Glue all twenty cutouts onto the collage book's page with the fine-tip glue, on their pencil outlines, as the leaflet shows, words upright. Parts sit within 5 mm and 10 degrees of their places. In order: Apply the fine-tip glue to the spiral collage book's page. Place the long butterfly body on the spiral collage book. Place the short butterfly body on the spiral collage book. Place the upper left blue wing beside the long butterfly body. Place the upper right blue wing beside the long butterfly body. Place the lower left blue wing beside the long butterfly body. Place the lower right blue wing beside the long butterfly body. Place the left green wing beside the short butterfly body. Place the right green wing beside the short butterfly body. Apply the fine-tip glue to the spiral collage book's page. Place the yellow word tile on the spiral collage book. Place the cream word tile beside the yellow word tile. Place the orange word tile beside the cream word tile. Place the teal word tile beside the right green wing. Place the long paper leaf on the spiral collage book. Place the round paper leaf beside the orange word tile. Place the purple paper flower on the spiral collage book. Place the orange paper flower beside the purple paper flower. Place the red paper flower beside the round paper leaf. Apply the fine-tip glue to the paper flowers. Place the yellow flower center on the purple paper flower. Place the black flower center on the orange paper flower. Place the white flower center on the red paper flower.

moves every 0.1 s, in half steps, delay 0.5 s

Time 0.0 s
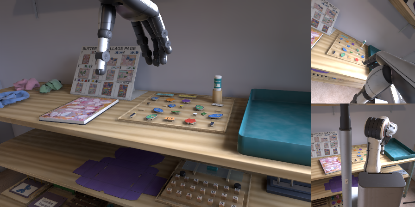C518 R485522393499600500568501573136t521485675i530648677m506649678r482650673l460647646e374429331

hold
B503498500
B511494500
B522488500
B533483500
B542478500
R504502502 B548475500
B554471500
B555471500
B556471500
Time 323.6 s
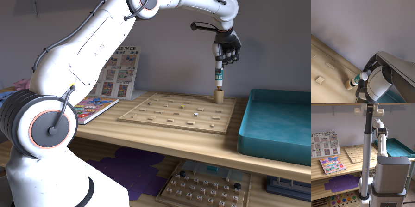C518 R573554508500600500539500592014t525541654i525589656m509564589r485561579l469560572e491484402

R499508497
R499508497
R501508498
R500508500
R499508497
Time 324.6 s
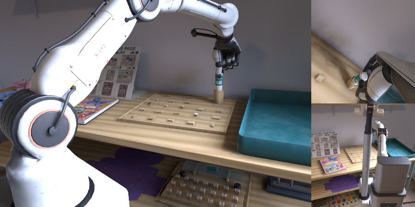C518 R573560508500600500538500592014t525541654i525589656m509564589r485561579l469560572e492485402

R499498497t500506498i501495498
Rt500502499i500498499
Rt500499500i500501500
Rt500499500i500501500
Rt500498500i500502500
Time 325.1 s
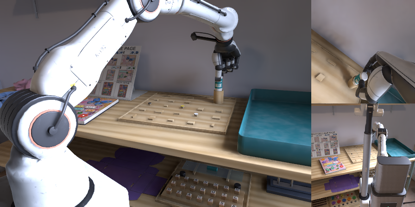C518 R572563508500600500538500592014t525541654i525589656m509564589r485561579l469560572e492486403

Rt500498500i500502500
Rt499494501i499507500m500499503r500499502l500499502
Rt499495500i499507500m500499508l500500504
Rt499497500m500497511r500497508l501498505
Rm500498510r500498505l502497508
Rm500500508r501496506l501498505
Rr501497505l500500504
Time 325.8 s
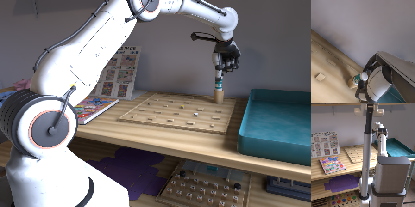C518 R573563508500600500538500592018t525539654i525591656m509564589r485561579l469560572e492485402

Rm500501503l500500502
Rr500500503l501500502
Rr500501502
R499494497l501499502
R499478497r500501502
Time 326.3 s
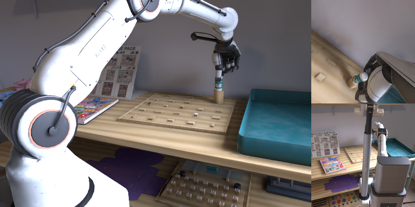C518 R573563508500600500538500592024t524534655i524598656m509561602r486557587l469556581e492485403

R496458498
R485438494
R466430487t500504500i500498500
R438452476t501509500i501492501
R413482467499502502500t500506500i500495500
R403510464t500502499i500499499m500500499r499501499l500500499
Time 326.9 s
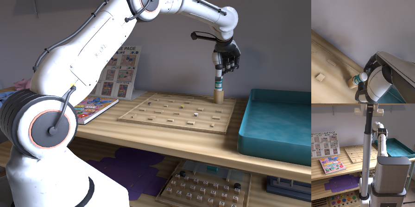C518 R573562508500600500538500592025t524534655i524598656m509562605r486556592l470556584e492485402

R402524463t499497500i500498500m500500501r499501501l500499500
R405542465t500502500i500496500
R411554466r500500501l500500501
R425568471t501505500i501495500
R438576476t500504500
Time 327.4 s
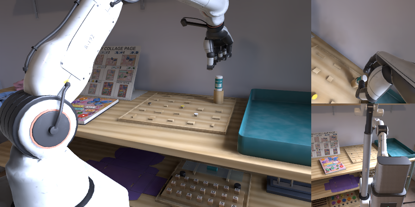C518 R560549503500600501539500592015t525541655i524593657m509562605r486556593l470556584e481473395

R458576485499500502500
R476564490t500502500i500499500
R492544494t500500499i500497499m500500499r500500499l501500499
R497524496t500499500i499500500m499500500r500500499l501500500
R499508497t500500499i500498499
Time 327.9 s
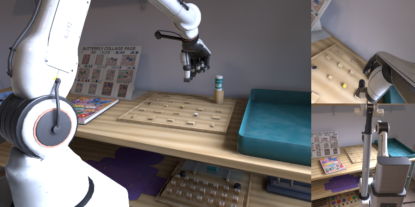C518 R536562495500600500539499592011t524543655i525589656m509562606r486557594l469555585e467463385

Rt500501500i500501500r500500501
hold
Rt500501501
hold
hold
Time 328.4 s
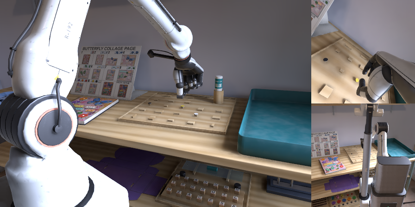C518 R530577492500600500539500592007t524545654i525586656m509562605r486557593l470555584e467463386

R501498498
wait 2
R496514498
R494528499501500498500
R496538498
R499536497
R499528497
R499516497
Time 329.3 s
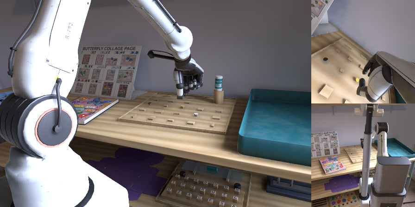C518 R530577492500600500539500592007t525546655i525587656m508562606r486557594l470555585e467463387

R499506497
hold
hold
R498498499t500503500i501498501
Rt500505500i501496501
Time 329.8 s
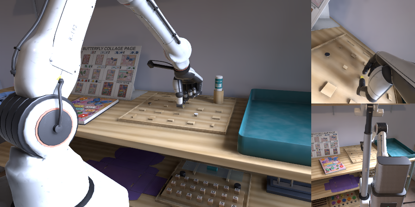C518 R529587492500600500539500592007t525546655i525587656m508562606r486557594l470555585e469465390

Ri501495500
Rt500504500i500494500
Rt500503500i500494500
Rt500498500i499499500
Rt500501498i500498498m501500498r500500498l500500498
Rm501500495r500500496l500500496
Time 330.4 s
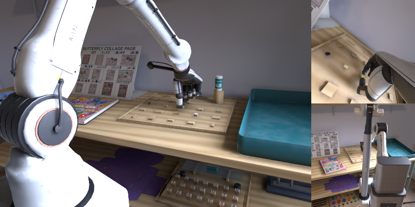C518 R529587492500600500539500592002t525550655i526584657m508562606r486557594l470555585e470466390

Rt500504498i500496498r500500496l501500496
Rm500500495r500500496l501501496
Rm500500496r500500496l501501497
Rm500500496r500501496l500501497
hold
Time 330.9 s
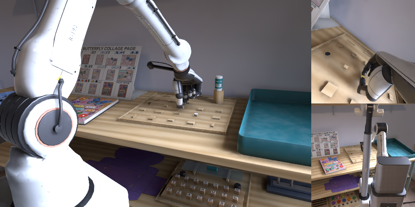C518 R529587492500600500539500592000t524550655i526581657m509562604r486557593l470555584e470466390

R501496498
R501484498m500500499r499502498l500501499
R496472500
R473466504
R447468510
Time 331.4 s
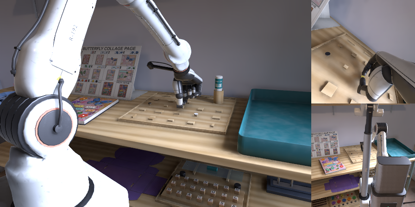C518 R529587492500600500539500592000t524550655i526581657m509562597r486557587l470557578e470466390

R421472517498498499500
R406480520
R396484524500498500500
R397488522499496502500
R395490523
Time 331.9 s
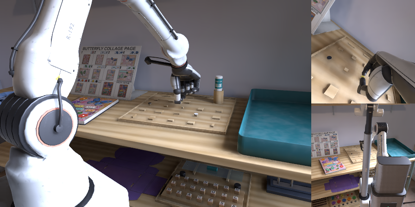C518 R525582493500600501539499592000t524550655i526581657m509562596r485559585l469558577e467464388

R395492523
R392492524501498503500
R395494523
R394496525501496503500
R392496524
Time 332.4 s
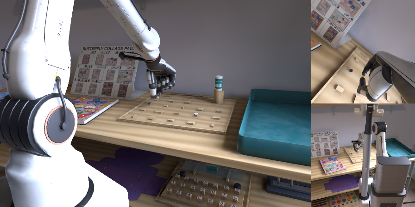C518 R499577499501600500537500593000t524550655i526581657m509562596r485559585l469558577e457460385

R396498521499498502500
R393498522
R396500524502496501500
R395500523
R396502521499498502500
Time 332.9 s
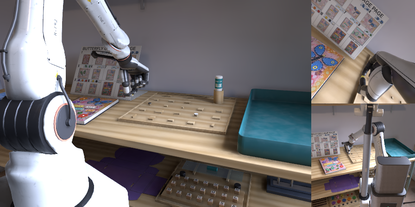C518 R470576507501600500535500594000t524550655i526581657m509562596r485559585l469558577e449460385

R397502522499498502500
R395506523501496503500
R394506525
R399508523
R405512522500496500500
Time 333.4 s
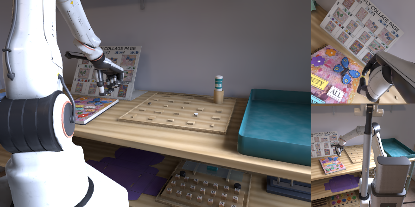C518 R441576514501600500534500594000t524550655i526581657m509562596r485559585l469558577e442461390

R418518517
R440520511
R470518505
R490512502
R498506499
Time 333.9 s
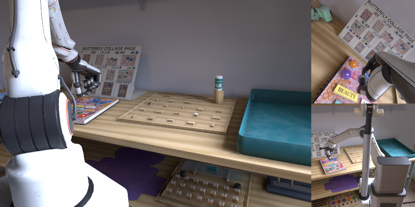C518 R412578521501600499532500595000t524550655i526581657m509562596r485559585l469558577e432466398

hold
hold
hold
R501500498501500503500
R500504496
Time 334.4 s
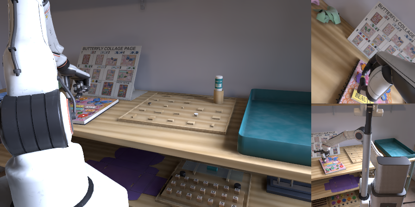C518 R401583523501600499531500595000t524550655i526581657m509562596r485559585l469558577e426471404

R500508496502498501500
R499506497
R499506497
R501504498
R501504498
R501498498
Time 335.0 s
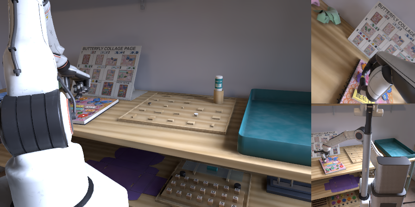C518 R401584523500600500531501595000t524550655i526581657m509562596r485559585l469558577e426471404

hold
hold
hold
hold
hold
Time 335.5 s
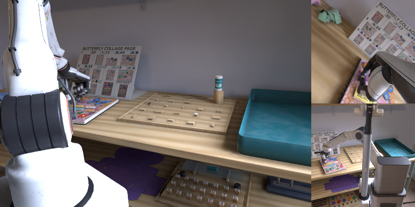C518 R401586523500600500530500595000t524550655i526581657m509562596r485559585l469558577e426471404

Rt501503499i501497499
Rt500501500i500499500
Rt500499500i500501500
hold
Rt500498500i500502500
Ri499504500m500500502r500500501l500499501
hold
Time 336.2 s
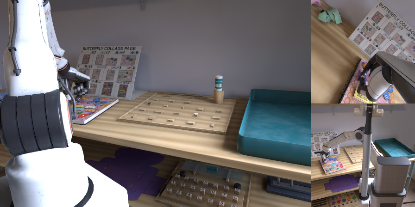C518 R401586523500600500530500595000t524550655i526581657m509562596r485559585l469558577e426471404

Rl500500501
hold
hold
R506482497
R518464496500498500500t500498500i500502500
R549460492500494500500m500500503r500500503l501500502
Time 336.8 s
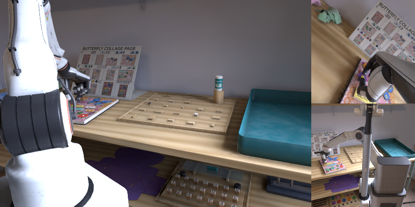C518 R401586523500600500530500595004t524548655i525585657m510562598r486559586l469557578e426471404

R583468485500490500500t500499500m500499504
R602474482499488502500m499499505l500500502
R607480482500486500500m499500503r500500503l500500502
R611486482500486500500m499500503r500500503l500500502
R610490481500486500500m500501503r500500503l501500502
R607490482500486500500r500499502l501499502
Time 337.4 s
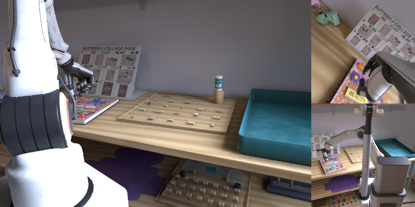C518 R408580522500600500527500596007t524546655i525587657m510562599r486559587l469557579e429468401

R602492482500488500500
R602494482500488500500r500499501
R600496483499486497500r500499501l501499501
R602498482499486497500r500499501
R601500481500488500500l501499501
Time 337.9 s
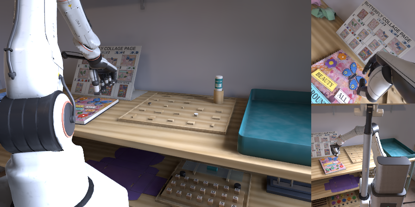C518 R437576517499600500514500599006t524547655i525587657m509561604r486559592l469557582e441463393

R605500481500488500500
R607500482500486500500
R597502484500486500500
R578506485499490497500
R554506488499494497500
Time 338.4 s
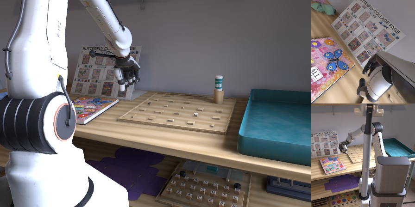C518 R465575513499600500501500600007t524547655i525587657m509562605r486557593l470556584e450462390

R532506492500496500500
R514504494
hold
hold
R501498498
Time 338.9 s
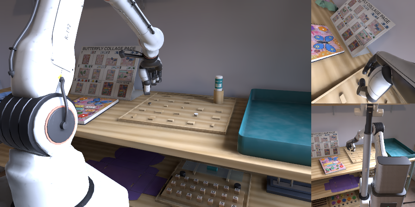C518 R490576509499600500490500599007t524547655i525587657m509562605r486557594l470555585e460464392

hold
R499506497
R495520493499498497500
R495534493
R497538496
R499532497
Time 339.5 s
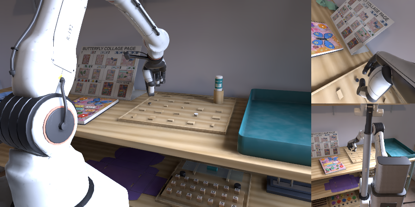C518 R493577509499600500489500599007t524547655i525587657m509562605r486557594l470555585e462465393

R499522497
R500510496
R499502497
hold
hold
